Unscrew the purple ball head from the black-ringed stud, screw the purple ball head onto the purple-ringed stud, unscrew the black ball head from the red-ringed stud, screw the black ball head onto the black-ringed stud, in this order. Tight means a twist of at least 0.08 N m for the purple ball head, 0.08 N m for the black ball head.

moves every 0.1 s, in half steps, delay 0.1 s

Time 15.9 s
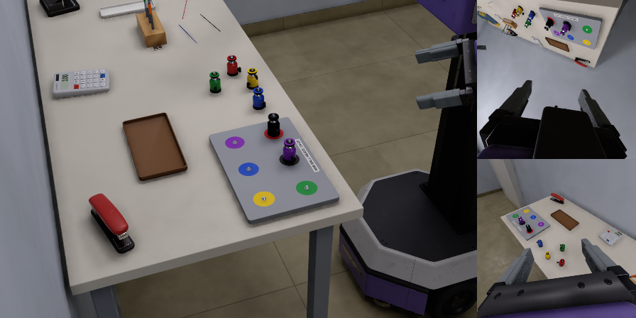C540 R502659629462555426407480533094e561640744 L574665498410535525486532406094e657709528

hold
Le516492497
Le542480494
Le564468490
Le576458490
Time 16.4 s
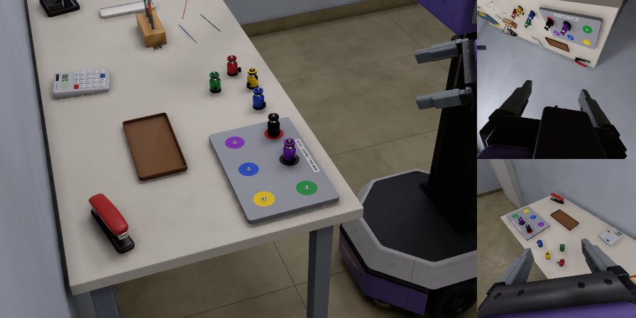C540 R502659629462555426407481533094e561640744 L574665498410535525486532406094e662707527

Le576450490
Le575444491
Le573440492
Le569436493
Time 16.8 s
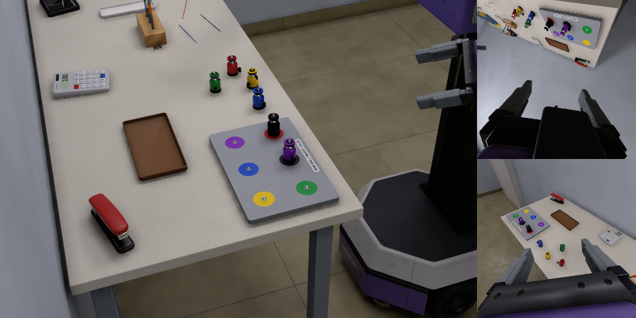C540 R502659629462555426407481533094e561640744 L574665498410535525486532406094e674698525

Le565432494
L498500501497500500462e555436494
L488506504485500497500
L475514510471500493500
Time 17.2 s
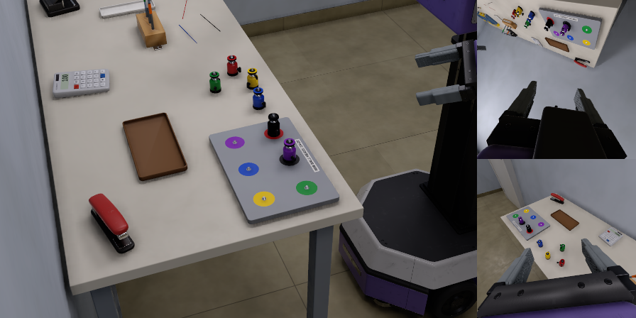C540 R502659629462555426407481533094e561640744 L573666498410536525486531406056e683688524

L456522515457496494500
L438530522450492499500
L420534528456486510500
L410538534467482516500
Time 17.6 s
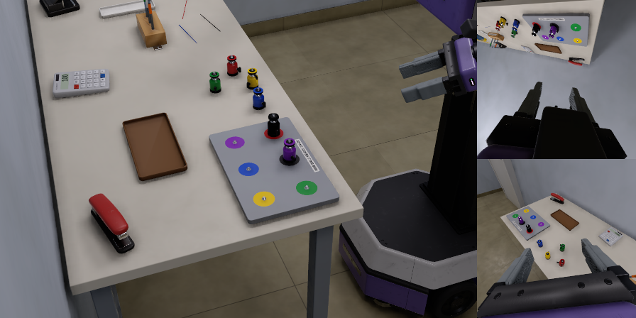C540 R502659629462556426407481533094e561640744 L566669500410542514489510401056e683686522

L403540539483480517500e482494478
L400544542493482511500e470480460
L401550544500484500500
L404554544503488487500e433436418
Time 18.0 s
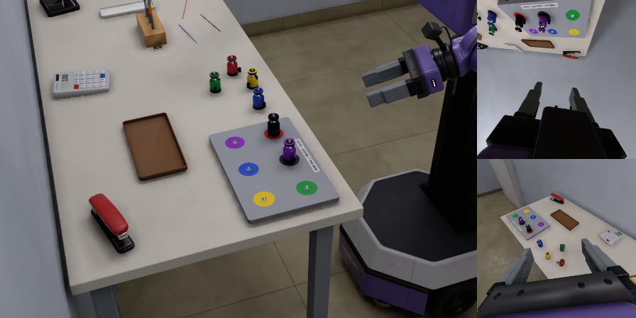C540 R502659629462556426408480533094e561640744 L550676506407537500499499400056e680685519

L409562543500494472500e416388399
L413566542497502458500e390344393
L416574545494512445500e361318404
L420580544488522435500e333316430
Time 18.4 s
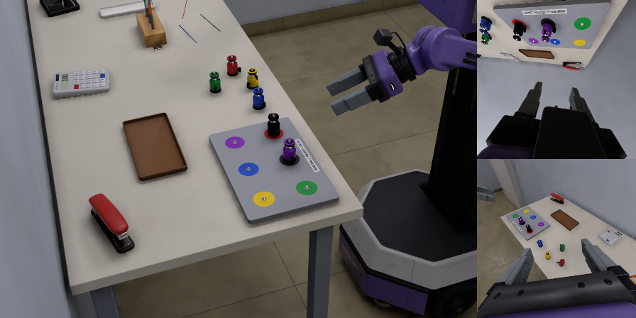C540 R502659629462555426408480533094e561640744 L536686513414551499501499400056e668670504

L426586542483532421500e306328464
L433588541476542414500
L443586541476550409500
L456578535476552409500
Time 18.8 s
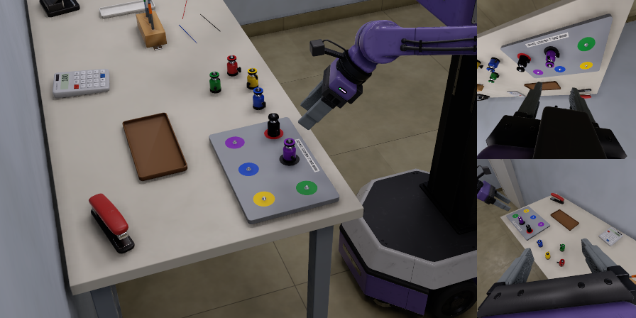C540 R502659629462556426408480533094e561640744 L524701519444583505481493402056e639642495

L471566528477550418500
L482550522482544433500
L490536516485534450500
L495524509491524466500
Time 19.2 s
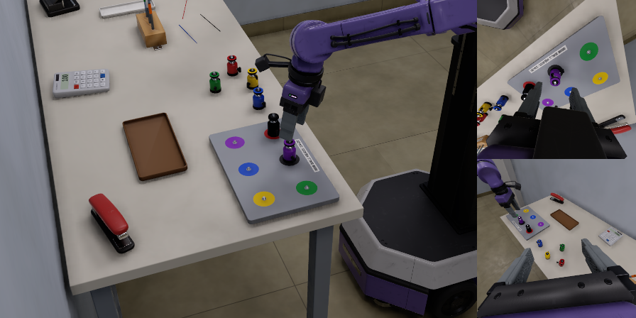C540 R502660630462556426408481533094e561640744 L519712524487599503453496412056e607630505

L498514504494514479500
L500508500497508490500
hold
hold
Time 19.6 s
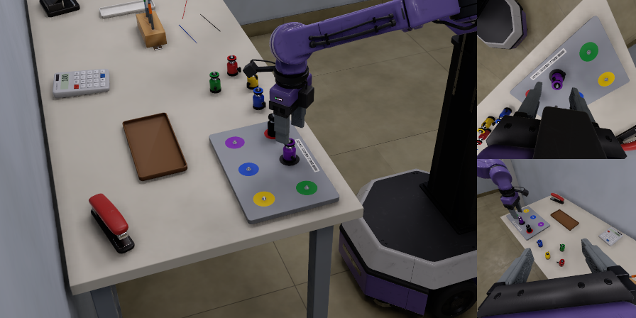C540 R502659629462556426407481533094e561640744 L518714525499600500445500417056e597630512

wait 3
L500498500500506500500
L500498500500512500500
L500500500500520500500
L499500498500528500500
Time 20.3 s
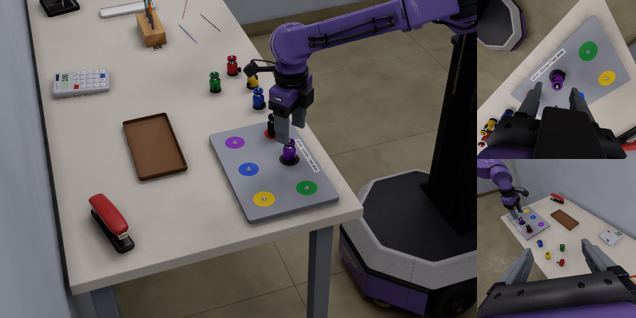C540 R502659629462556426407481533094e561640744 L518714525500600500441500419056e596630512

L499500498500536500500
L499500498500544500500
L500500500500546500500
L500500500500548500500
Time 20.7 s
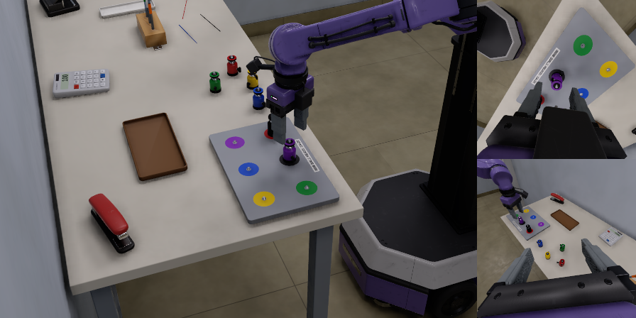C540 R502659629462556426407481533094e561640744 L518714524500600500426500433056e596631512

L500500500500548500500
L500500500500548500500
L500500500500548500500
L500500500500548500500
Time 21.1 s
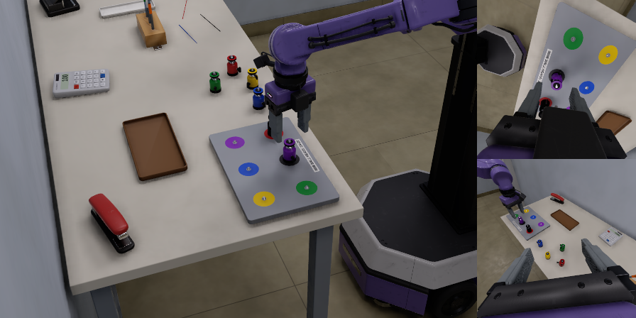C540 R502659629462556426407481533094e561640744 L518714524500600500411500455056e596631511

L500500500500548500500
L500500500500548500500
L500500500500548500500
L500500500500548500500
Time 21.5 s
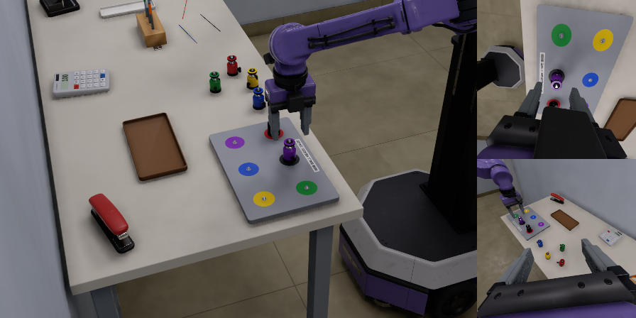C540 R502659629462555426407481533094e561640744 L518714524500600500401500484056e596632511

L500500500500548500500
L500500500500548500500e498494504
L500498500500548500500
L500498500500548500500
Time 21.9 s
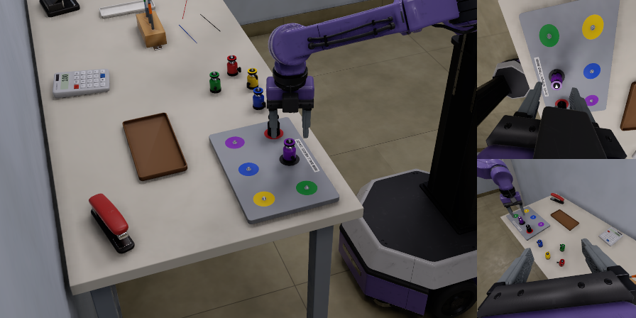C540 R502659629462556426407481533094e561640744 L518714524500600500400500508056e596632511

L500500500500544500500
L500500500500540500500
L500500500500530500500
L500502500500520500500
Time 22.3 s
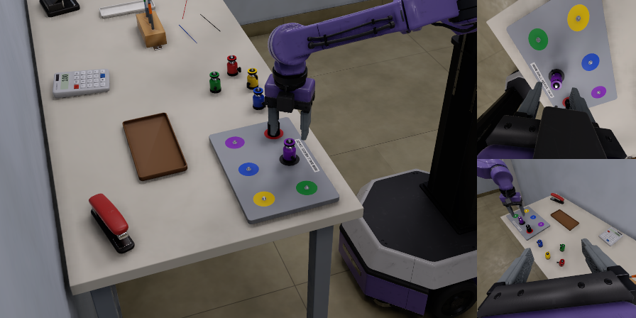C540 R502659629462556426407481533094e561640744 L518714524500600500406500535056e596632512

L500514500
L500528500500504500500e489504506
L500542500e484498513
L500546500500502500488e480496516
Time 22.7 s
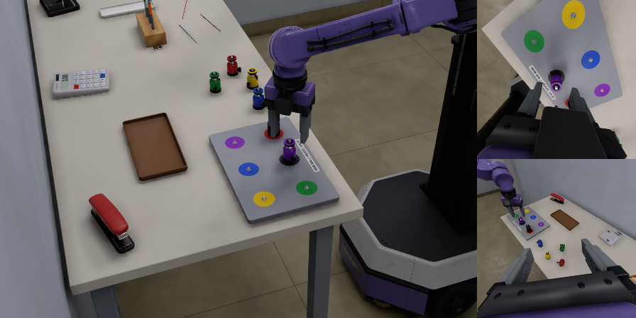C540 R502659629462555426407481533094e561640744 L518717524500600500408500539056e596632512

L500542500e483494517
L500532500e486500511
L502520499e491498508
L500512500
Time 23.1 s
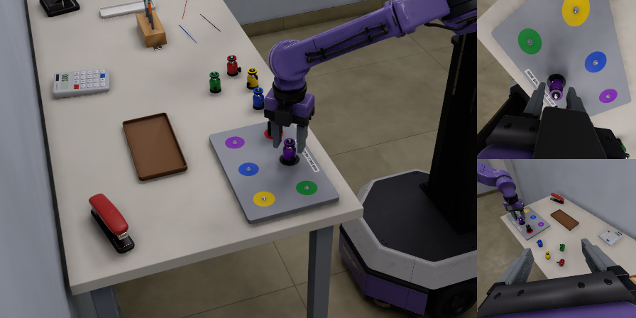C540 R502659629462556426407481533094e561640744 L518723524500600501408500539044e593632514

hold
hold
hold
L500500500500500500460
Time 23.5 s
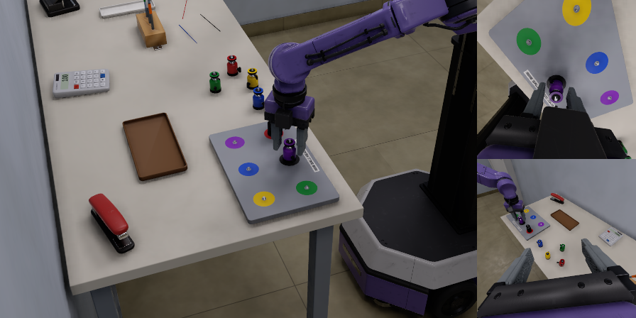C540 R502659629462556426407481533094e561640744 L518725524500600500408500539044e592632515

L500500500500500500460
L500500500500500500470
L500500500
L500500500500492500500
L500500500500454500500
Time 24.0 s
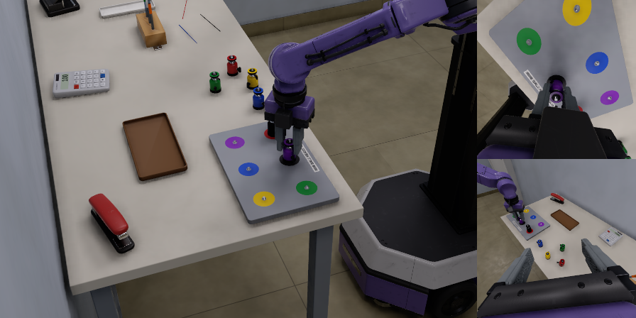C540 R502659629462555426407481533094e561640744 L518725524500600500408500539027e592632515

L500500500500410500500
L500500500500374500500
L500500500500360500500
L500500500500356500500e498494504
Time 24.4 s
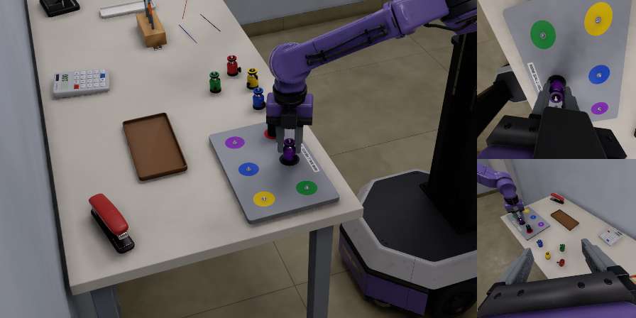C540 R502659629462555426407481533094e561640744 L518725524500600500400500502027e592632514

L500500500500354500500
L500500500499354498500
L500500500499354498500
L500500500500354500500
